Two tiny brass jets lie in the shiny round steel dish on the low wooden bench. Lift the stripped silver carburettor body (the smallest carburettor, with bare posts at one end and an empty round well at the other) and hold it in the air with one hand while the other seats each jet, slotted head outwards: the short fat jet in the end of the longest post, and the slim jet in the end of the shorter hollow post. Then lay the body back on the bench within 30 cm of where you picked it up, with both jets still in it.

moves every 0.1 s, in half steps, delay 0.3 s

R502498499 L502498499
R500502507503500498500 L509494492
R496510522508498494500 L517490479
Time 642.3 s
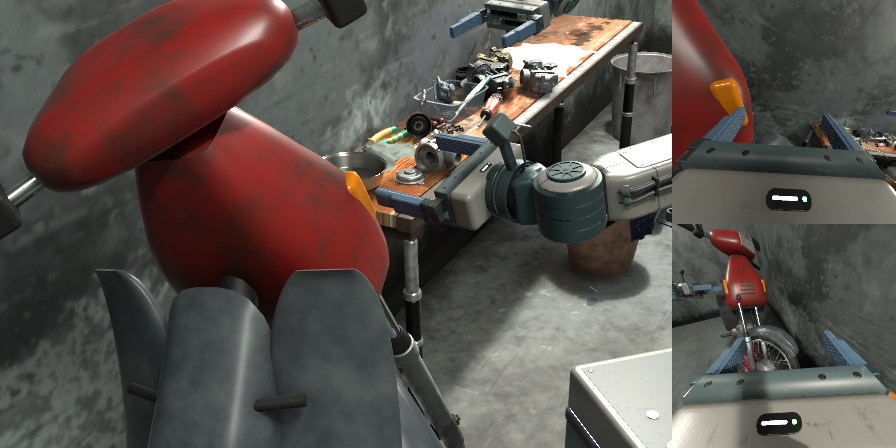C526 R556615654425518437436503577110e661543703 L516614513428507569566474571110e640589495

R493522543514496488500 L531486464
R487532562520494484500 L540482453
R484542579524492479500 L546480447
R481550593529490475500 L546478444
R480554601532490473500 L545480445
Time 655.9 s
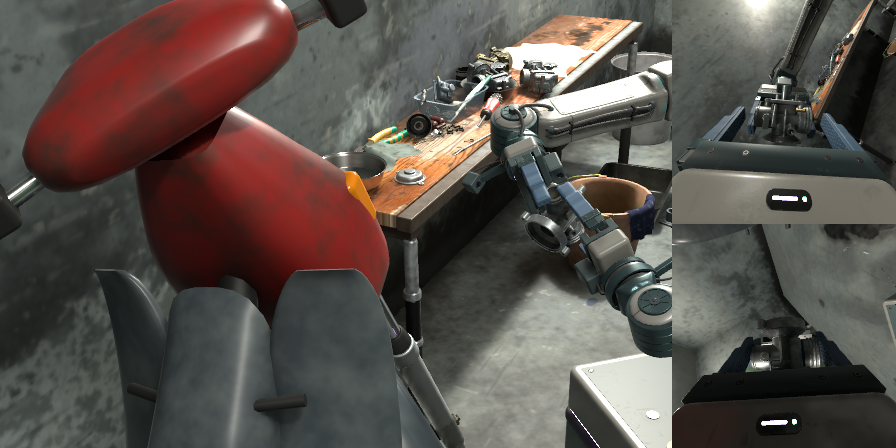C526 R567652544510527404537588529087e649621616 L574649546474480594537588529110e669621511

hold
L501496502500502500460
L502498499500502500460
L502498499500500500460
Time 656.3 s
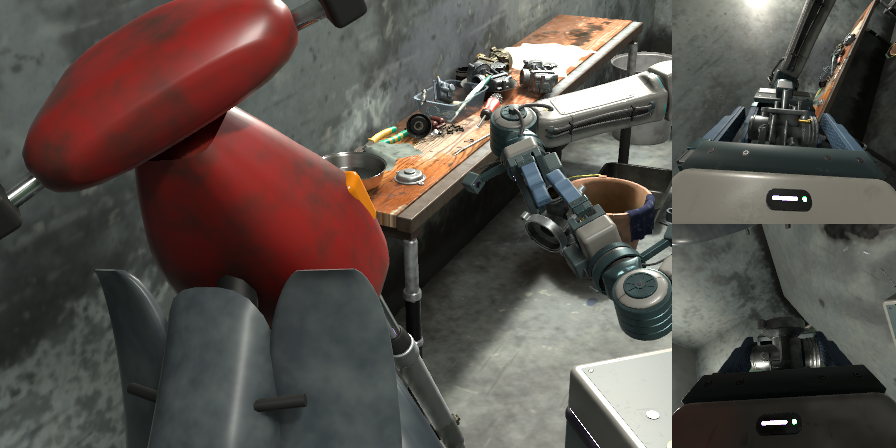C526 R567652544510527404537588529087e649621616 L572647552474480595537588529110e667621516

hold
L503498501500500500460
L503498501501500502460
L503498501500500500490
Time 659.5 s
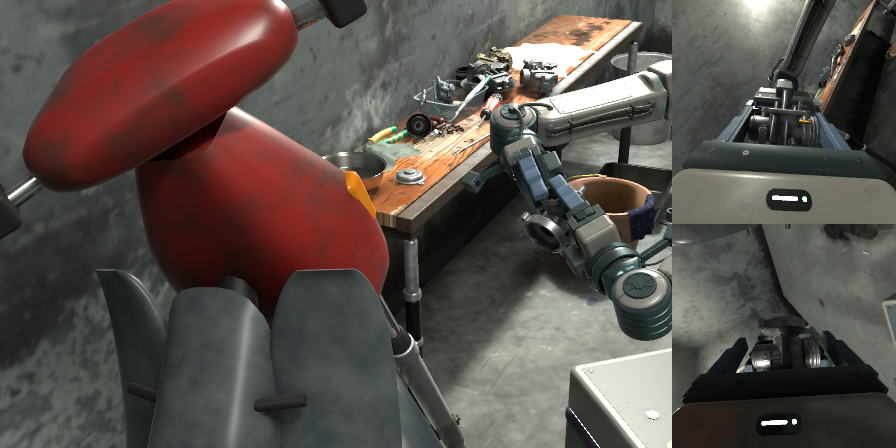C526 R567652545510527404537588529108e649621617 L572648552475480595537588529087e667621516

R462496625522502519460
R452510625530504526500
R446518619534504528460
R444524616536504531460
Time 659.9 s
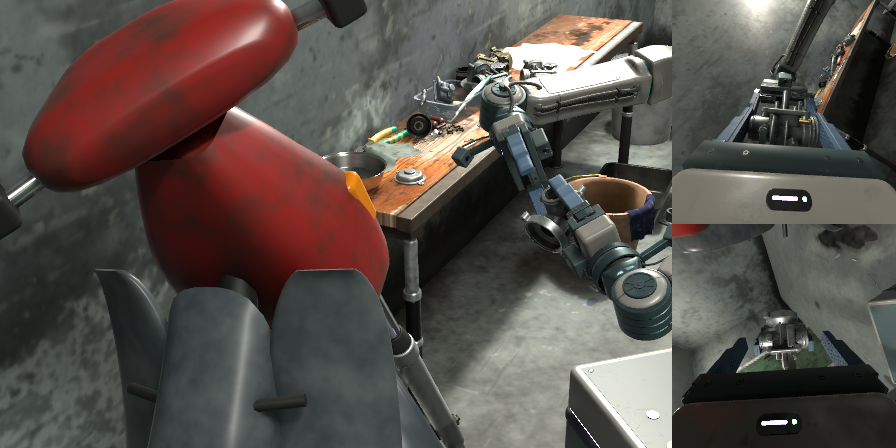C526 R564649562508531405535588532106e647620632 L572648552475480595537588529087e667621516

R444524616536504531460 L502496499
R444524616537504533500 L502496499501502494500
R444524616537504533500 L502496499504504488500
R442522617537504533500 L502496499507506478500
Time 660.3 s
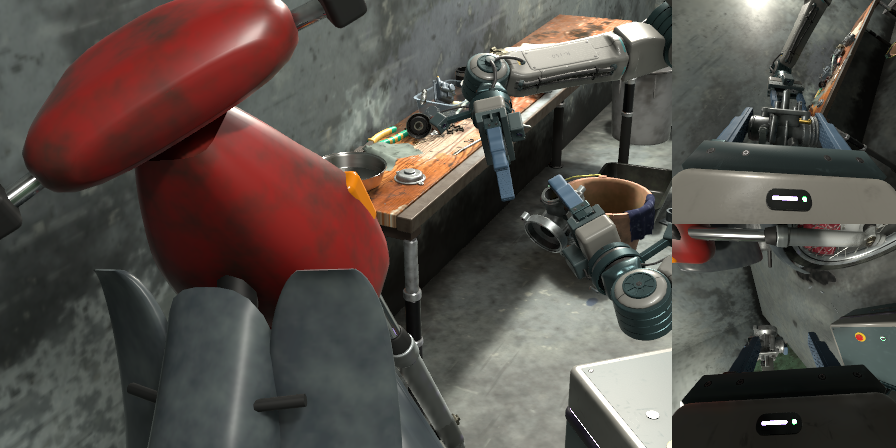C526 R555652582500550413521585549067e642617651 L572648552475480595537588529087e667621516

R442522617538506530500 L502496499508506470500
R442522617538506530500 L502498499511508463500
R442522617537506533500 L503498501511508459500
R442520617537504533500 L503496501512510458500
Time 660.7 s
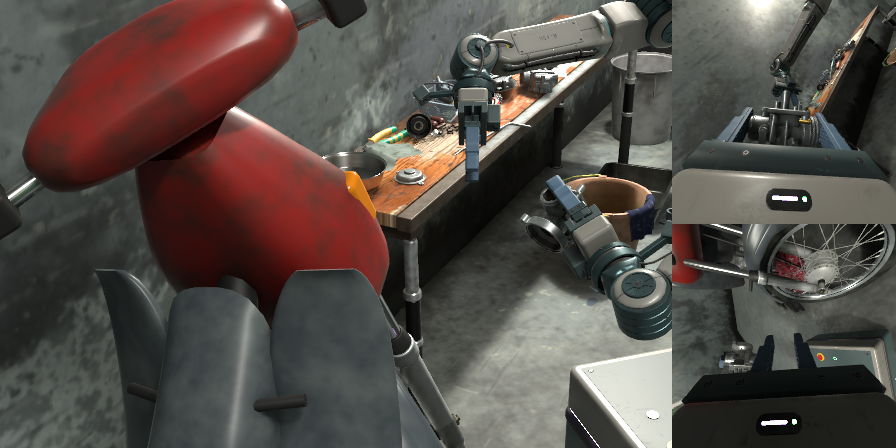C526 R545657602488566426507575565028e639611665 L572647552475480595545584530087e667621515

R441520618537504533500 L502496499512510458500
R441518618539504532500 L502496499512510458500
R441518618539506532500 L502498499512508458500
R442516620539506532500 L502498499511508456500
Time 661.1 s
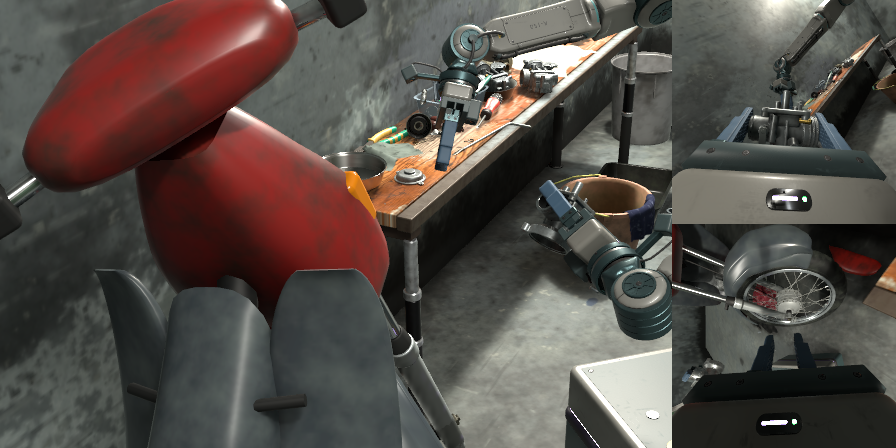C526 R535661622473576441497560580028e636605676 L572647552475480595565569532087e667621516

R443516619537506533500 L502496499511508456500
R442514620537504533500 L502496499511510456500
R442516620539504532500 L502496499512510458500
R441514618539504532500 L502496499512510458500
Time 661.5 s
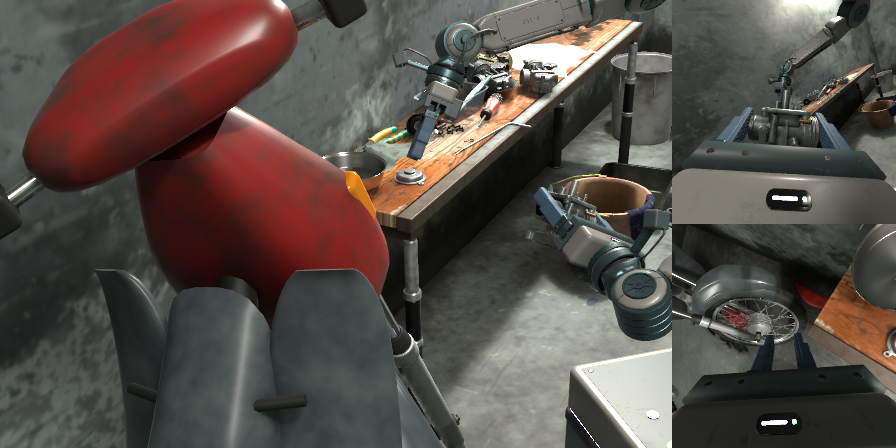C526 R525664642457581460490540591028e634600683 L572648552475480595582548532087e667621515

R441516616538506530500 L502496499512510458500
R442526606534506528500 L502496499511508459500
R443540590529504524500 L502498499512508460500
R448556558520502518500 L502498499509508464500
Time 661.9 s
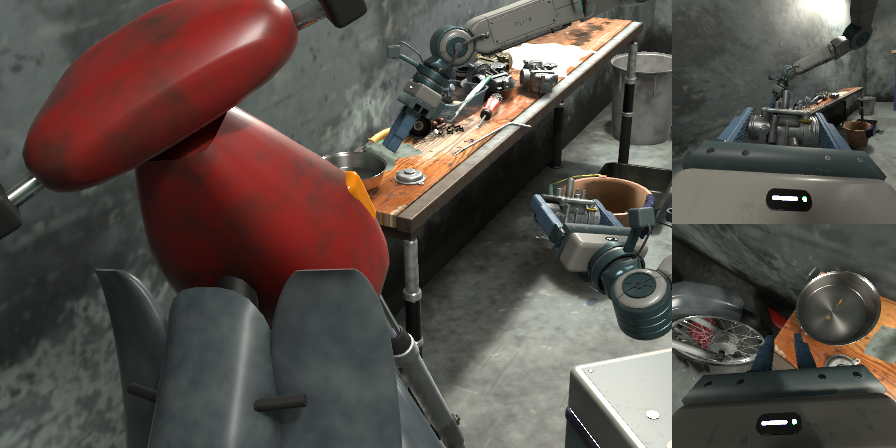C526 R515667662442578478486518597028e632597687 L572647552475480595593523530087e667621515

R455564531 L502498499508506470500
R467560508 L502496499506506477500
R477548501 L502496499505504482500
R487528499
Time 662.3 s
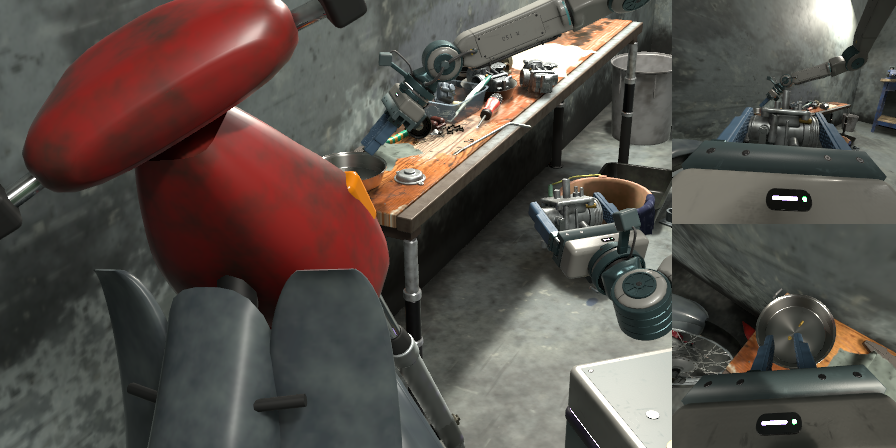C526 R505674676432572490487501599028e627599683 L572648552475480595597500526087e667621515

hold
L503496501502500499500
hold
hold
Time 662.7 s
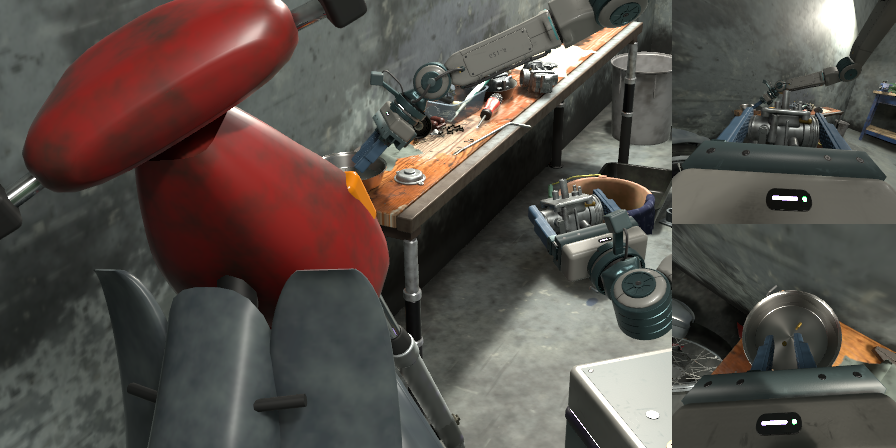C526 R501682677431572491487500599028e620604676 L572647552475480595597489523087e667621515

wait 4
L501496497
R503496498
hold
hold
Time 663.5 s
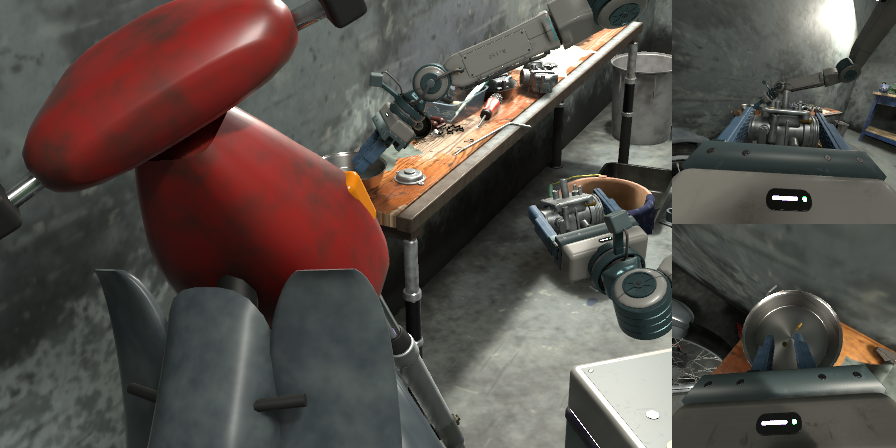C526 R501683677431572491487500599028e620604675 L572647552475480595597489523087e667621516

hold
R499502498
R496508498
R493512497
R494512499
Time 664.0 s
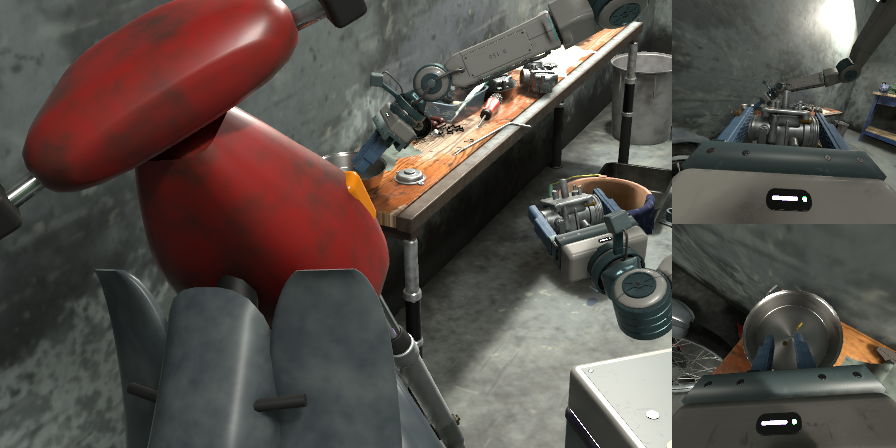C526 R501683677431572491487500599028e620604675 L572647552475480595597489523087e667621515

R496508498
R497506499
R499502498
hold
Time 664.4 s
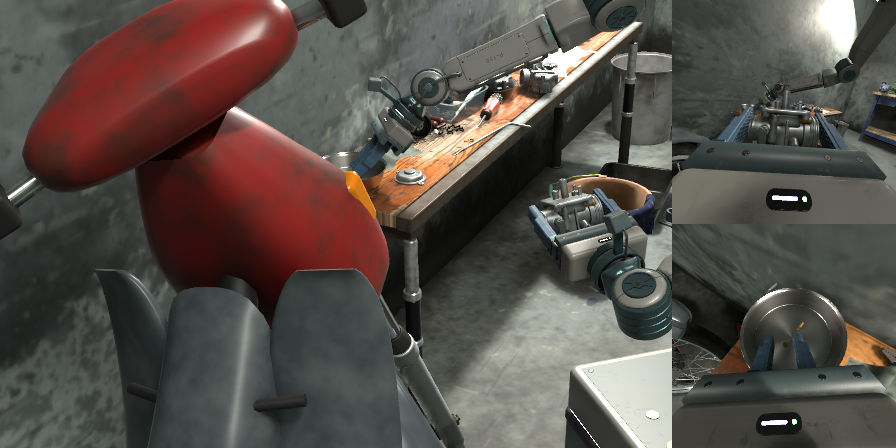C526 R500685676431572491487500599028e618605673 L572647552475480595597489523087e667621515

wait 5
R503498501500500500472
hold
hold
R500496500
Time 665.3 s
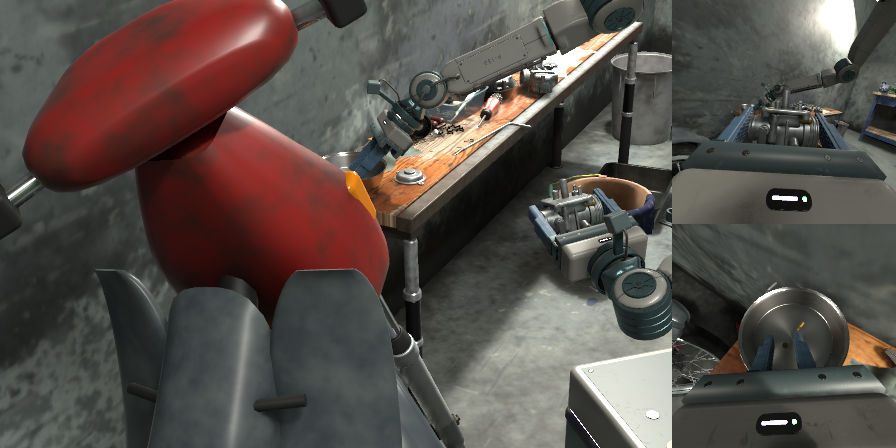C526 R499686676431572491487500599028e617605672 L572647552475480595597489523087e667621515

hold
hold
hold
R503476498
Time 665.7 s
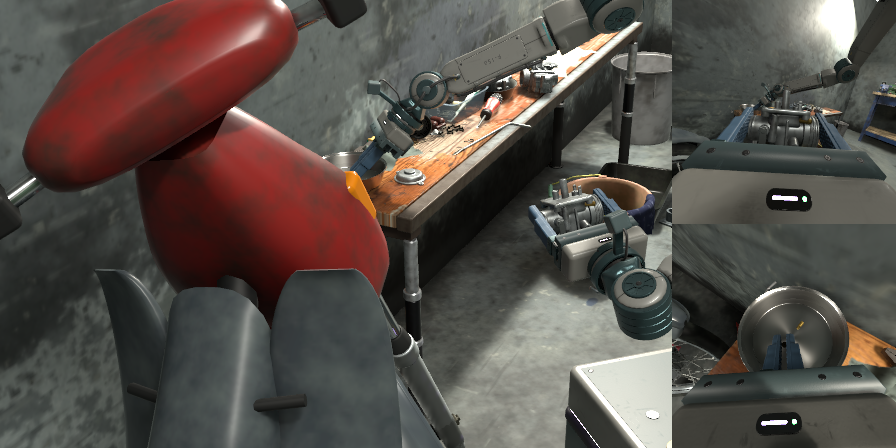C526 R499686677431572491487500599007e617605672 L572647552475480595597489523087e667621515

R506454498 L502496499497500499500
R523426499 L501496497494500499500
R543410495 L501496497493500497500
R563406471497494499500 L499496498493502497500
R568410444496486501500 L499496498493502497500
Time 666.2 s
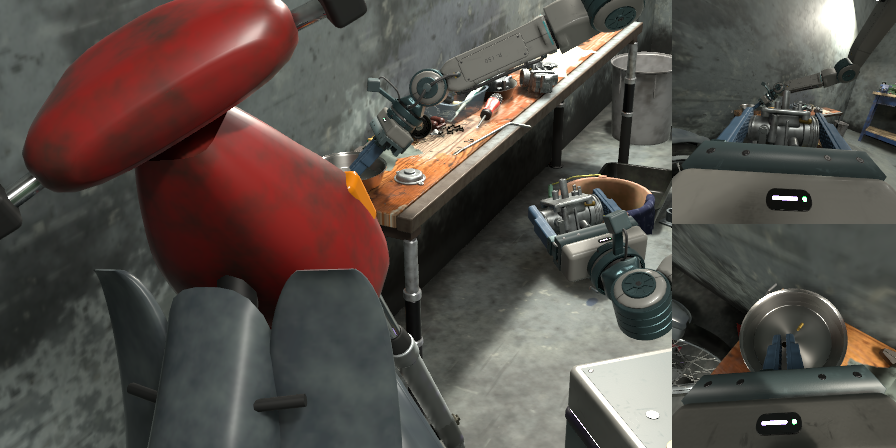C526 R499684676431572491487500599007e619605674 L572647552475480595597489523087e667621515

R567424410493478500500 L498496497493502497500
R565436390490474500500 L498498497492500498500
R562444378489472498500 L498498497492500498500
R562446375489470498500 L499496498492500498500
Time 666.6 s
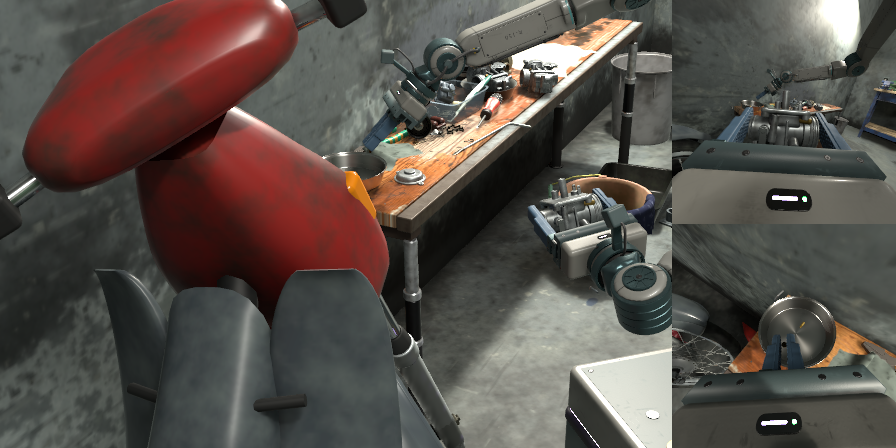C526 R508670673432572489485501599008e630598685 L572647552475484596597488523087e667621515

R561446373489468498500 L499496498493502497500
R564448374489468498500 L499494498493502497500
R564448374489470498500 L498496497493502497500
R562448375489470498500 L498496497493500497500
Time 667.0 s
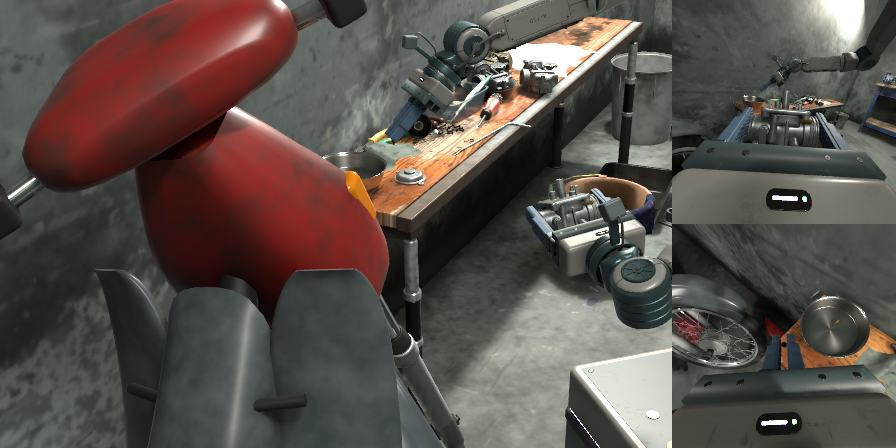C526 R518660655435572475471506595008e638595689 L571647551475489596596488523087e668621515

R562446375489470498500 L498496497493500497500
R562446375489468498500 L501496497494500499500
R564446374489468498500 L501498497494502499500
R564446374489468498500
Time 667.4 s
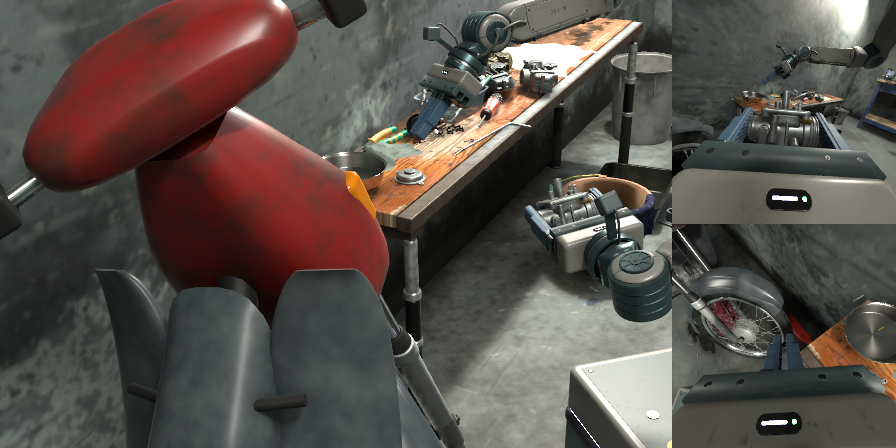C526 R528652634441571461455512588006e644596688 L571647551476494597596487523087e668621515

R564446374487470499500 L499498498496500498500
R562446375489470498500 L499496498496500498500
R563446377489468498500
R563446377489468498500 L502496499497500499500
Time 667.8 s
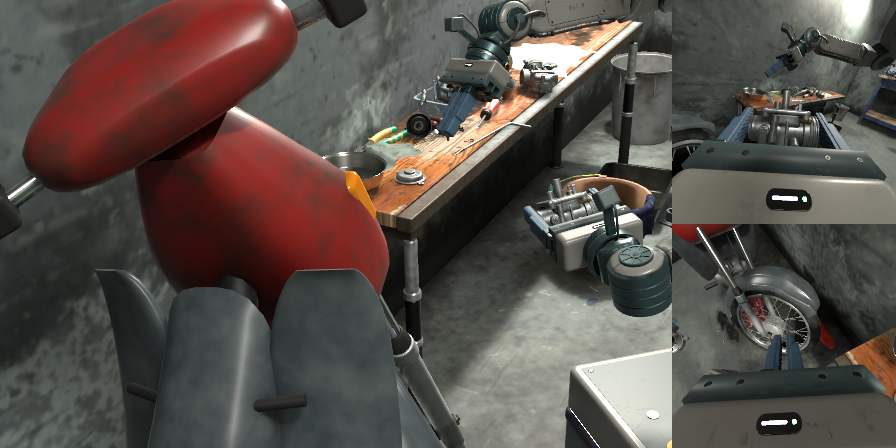C526 R539643614450568447441517579006e648601681 L570647551477497597596487523087e668621515

R565446375489468498500 L502496499
R564446374489468498500
R565446375489468498500
R563450377489470498500
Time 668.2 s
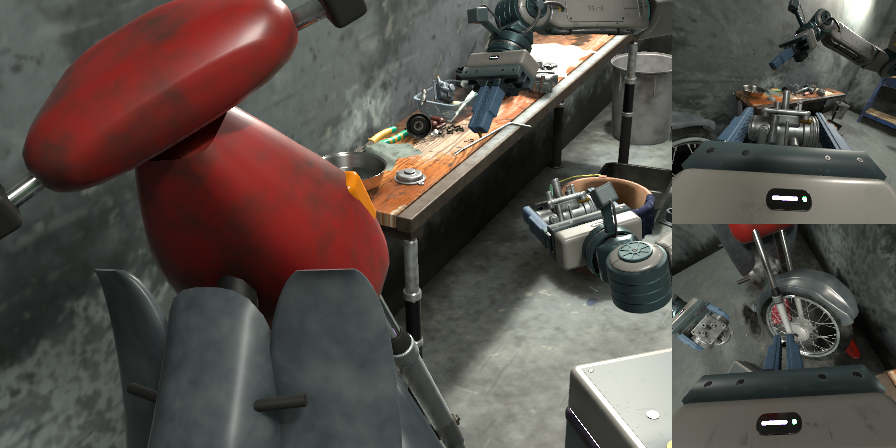C526 R548636596459566437430522568006e652609666 L570647551477499597596486523087e668621515

R555470382489474498500
R543494390492478498500
R528522410494486499500
R516540431
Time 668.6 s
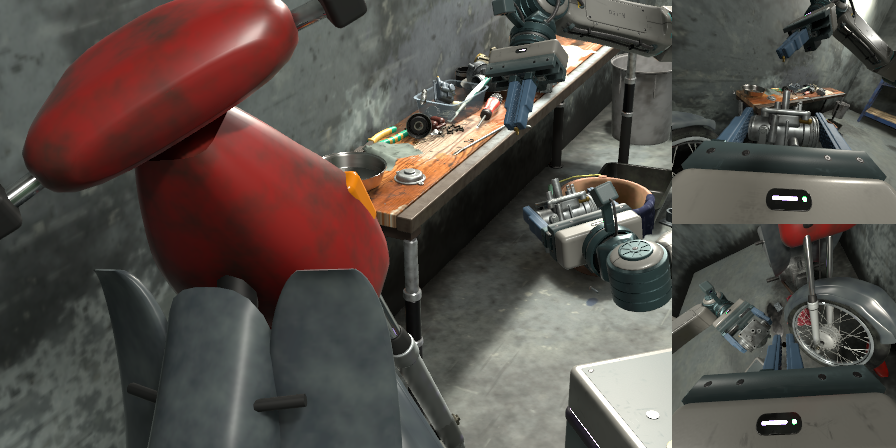C526 R560626573473562426419527552006e657617641 L570647551476500597596486523087e668621515

R508542456
R506534474
R505520487
R505512494
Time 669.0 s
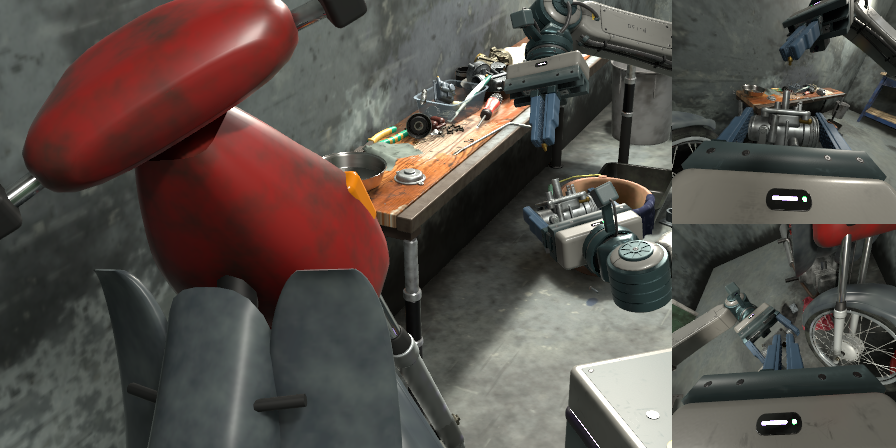C526 R565627558481559422415529543006e662618616 L570647551476500597596486523087e668621515

hold
R502502499
hold
hold
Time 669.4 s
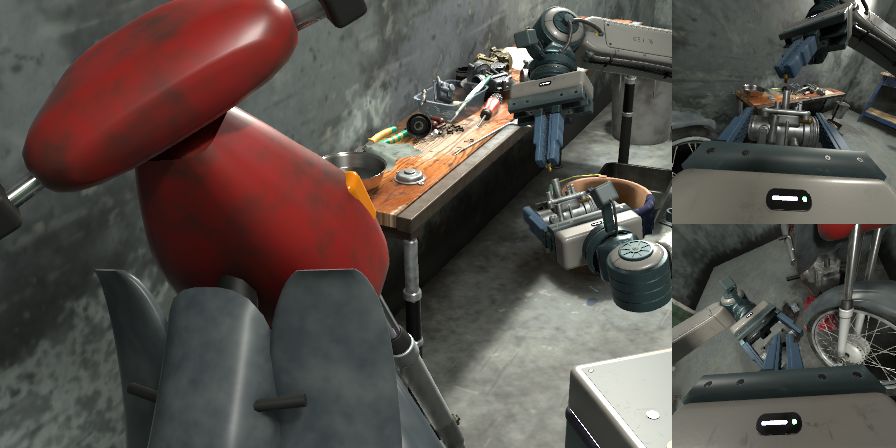C526 R566633554481559421414530542007e664617610 L570647551476500597596486523087e668621515

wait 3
R503498501
hold
hold
R501498502
hold
hold
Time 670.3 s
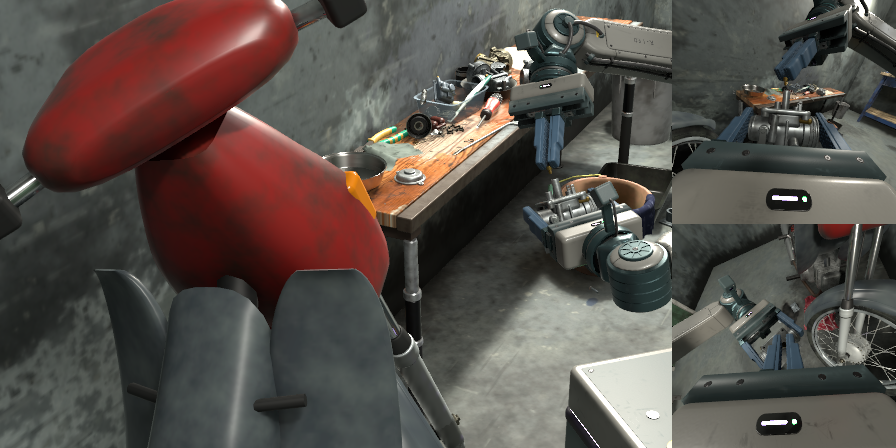C526 R566634553481559421414530542007e664617610 L570647551476500597596486523087e668621515

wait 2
R505502497
R510506493
R510508493
R508506494
R503504498
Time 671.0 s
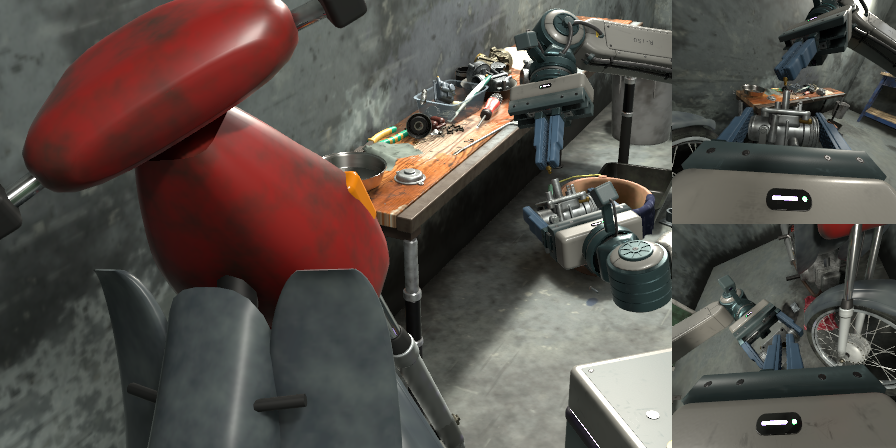C526 R566634554481559421414530542006e664617610 L570647551476500597596486523087e668621515

R502502496
hold
R502500496
R502498496
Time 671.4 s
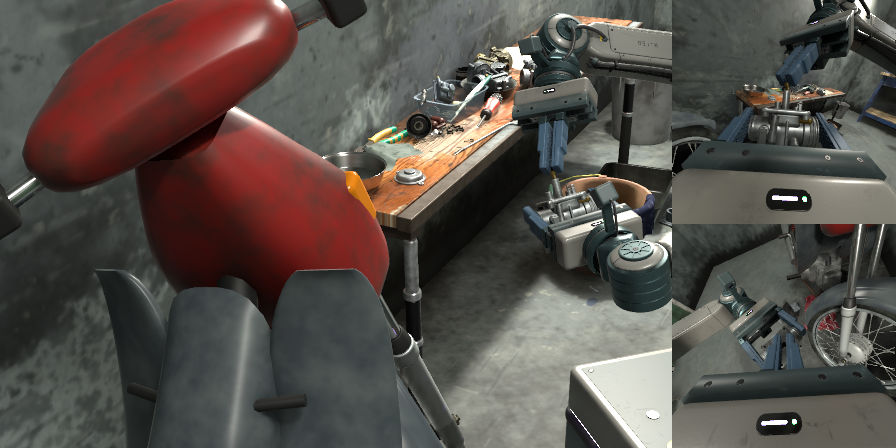C526 R567635552481559421414530542007e666617609 L570647551476500597596486523087e668621515

R502498496
R502498496
R502498496
R502498496
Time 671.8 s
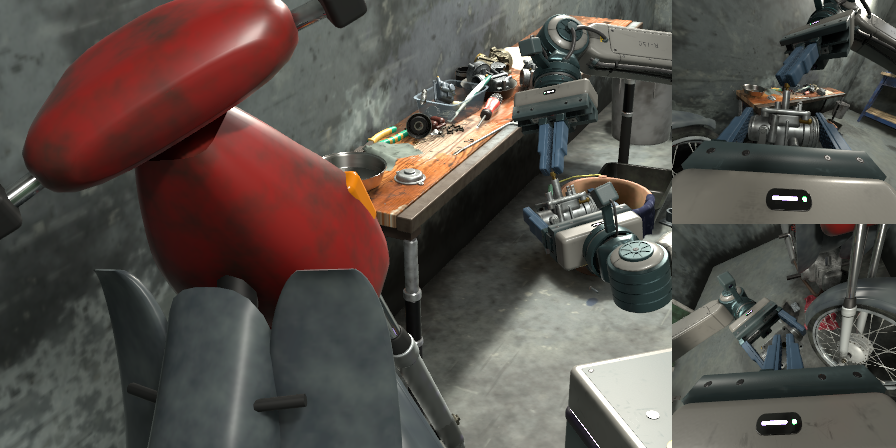C526 R567635552481559421414530543007e666616608 L570647551476500597596486523087e668621515

R502496496
R502496496
R502496496
hold
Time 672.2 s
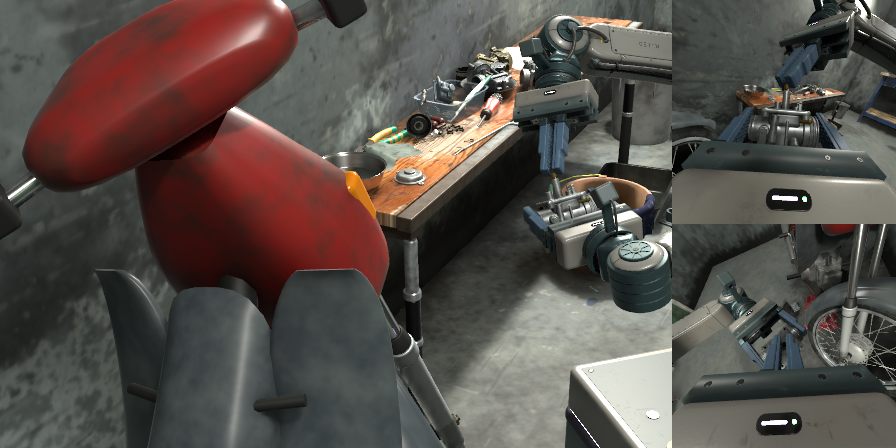C526 R568636552481559422414529543006e666616607 L570647551476500597596486523087e668621515

hold
hold
R500498500494500499500
R499500503490500500500
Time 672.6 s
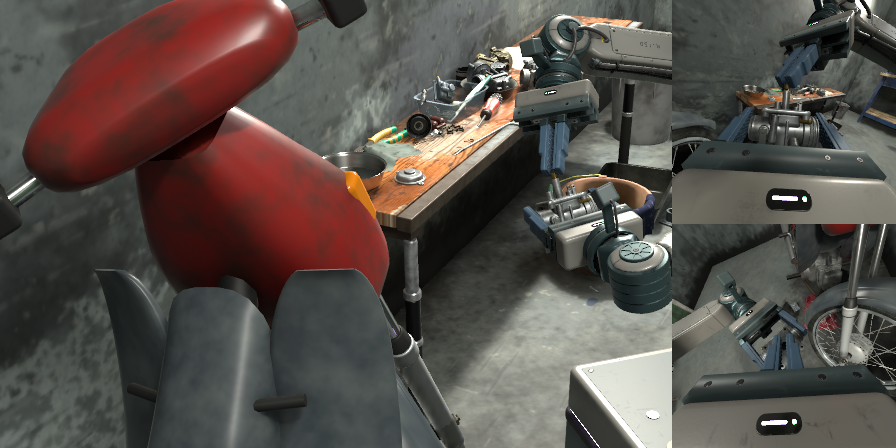C526 R568635551481559422414529543006e666616607 L570647550476499597596486523087e668621515

R501500504484502499500
R502500503481502496500
R502500503478504496500
R501500502478504496500
